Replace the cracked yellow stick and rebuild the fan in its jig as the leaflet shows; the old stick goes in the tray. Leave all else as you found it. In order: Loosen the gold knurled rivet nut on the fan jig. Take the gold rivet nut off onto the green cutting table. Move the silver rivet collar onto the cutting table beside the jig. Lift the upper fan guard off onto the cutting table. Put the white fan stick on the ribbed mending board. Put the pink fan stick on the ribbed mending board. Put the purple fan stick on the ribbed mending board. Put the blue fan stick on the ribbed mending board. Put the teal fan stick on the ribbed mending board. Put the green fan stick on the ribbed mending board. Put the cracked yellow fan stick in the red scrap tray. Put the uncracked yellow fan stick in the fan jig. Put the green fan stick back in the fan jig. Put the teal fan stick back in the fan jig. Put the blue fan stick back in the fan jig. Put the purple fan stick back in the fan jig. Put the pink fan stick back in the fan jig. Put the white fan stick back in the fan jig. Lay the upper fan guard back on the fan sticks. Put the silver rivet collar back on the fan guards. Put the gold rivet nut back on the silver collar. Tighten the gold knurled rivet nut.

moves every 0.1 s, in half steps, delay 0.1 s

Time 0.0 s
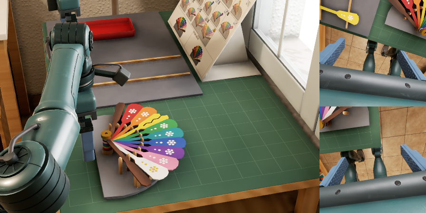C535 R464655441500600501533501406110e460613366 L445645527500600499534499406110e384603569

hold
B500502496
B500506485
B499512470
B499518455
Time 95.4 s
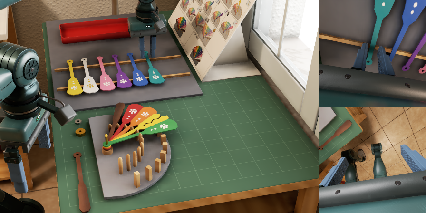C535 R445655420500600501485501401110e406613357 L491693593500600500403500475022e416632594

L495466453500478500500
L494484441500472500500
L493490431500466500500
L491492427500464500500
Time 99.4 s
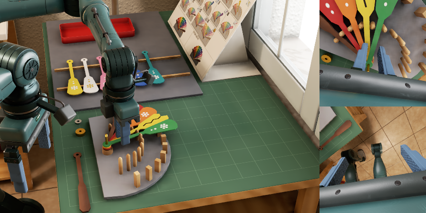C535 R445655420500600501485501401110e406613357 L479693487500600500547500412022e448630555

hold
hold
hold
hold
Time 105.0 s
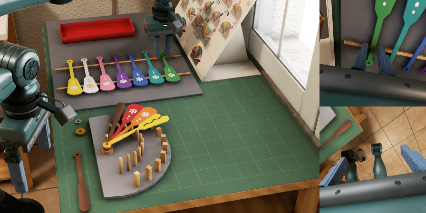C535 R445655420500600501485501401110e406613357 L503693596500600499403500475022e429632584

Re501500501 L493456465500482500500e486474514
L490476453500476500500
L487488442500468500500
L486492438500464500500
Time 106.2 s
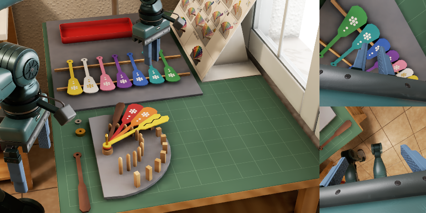C535 R445655420500600501485501401110e406613357 L495682561500600500440500420022e425628588

L485492435499464499500
L485494435500464500500
L484494434499464501500
L483492435499464501500
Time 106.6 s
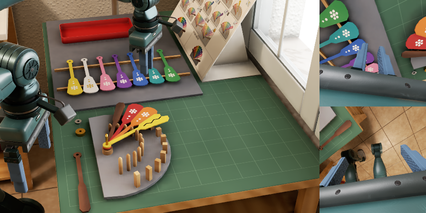C535 R445655420500600501485501401110e406613357 L492680547500600500464500407022e427627586

L484492436500464500500
L485494435500464500500e521490479
L484494434499464499500e520486477
L485492435499464499500
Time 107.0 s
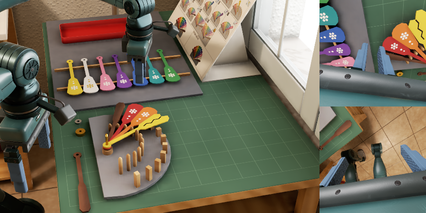C535 R445655420500600501485501401110e406613357 L488678531500600500494500400022e432625581

L485492435500464500500
L485490435500464500500
L484492436500464500500
L484494436499464499500
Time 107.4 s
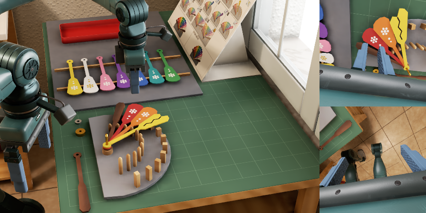C535 R445655420500600501485501401110e406613357 L484677516500600500521500402022e438624574

L484494436499464499500
L485492435499464501500
L485492435499464501500e522486460
L484494436500464500500
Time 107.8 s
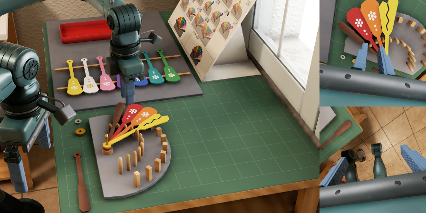C535 R445655420500600501485501401110e406613357 L481675504500600500544500410022e442623568

L486500444499470499500
L488514455499476499500
L493538470500482500500
L496556482500490500500
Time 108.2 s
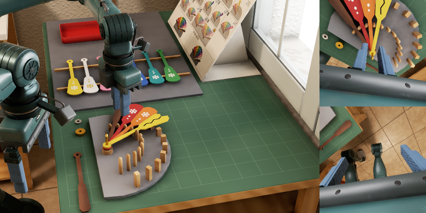C535 R445655420500600501485501401110e406613357 L478677491500600500565500424022e446623559

L497554492
L499538499
L500520500
hold
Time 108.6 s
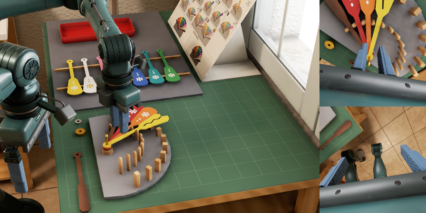C535 R445655420500600501485501401110e406613357 L477686489500600500567500426022e447627558

hold
hold
L500514500
L500528500
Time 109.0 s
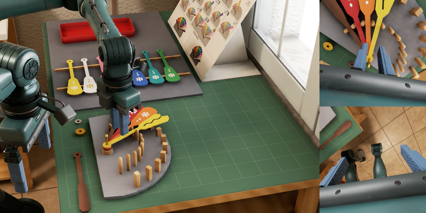C535 R445655420500600501485501401110e406613357 L477688489500600500567500426022e447628558

L500530500
L500524500
L500514500
hold
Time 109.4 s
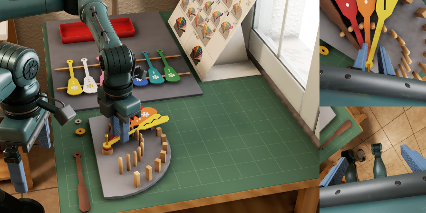C535 R445655420500600501485501401110e406613357 L477693489500600500567500426022e447630558

L500502500500500500478
hold
hold
hold
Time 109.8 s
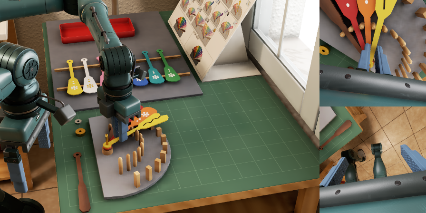C535 R445655420500600501485501401110e406613357 L477693489500600500567500426010e447630558

hold
hold
L501500499e500494500
L501488499e499486501
L500468500
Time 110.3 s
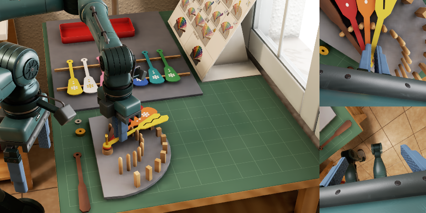C535 R445655420500600501485501401110e406613357 L478692489500600500567500426009e447629558

L500438503
L499418507
L493430524500502500500
L488448544500504500500
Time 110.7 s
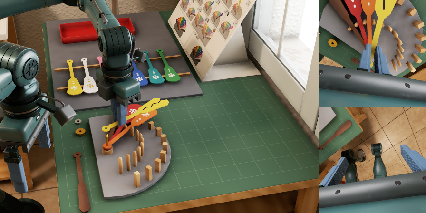C535 R445655420500600501485501401110e406613357 L477678492500600500566499425009e445623560

L479474572501506501500
L474494592501508501500e454496578
L469504602499510501500
L468506603500510500500
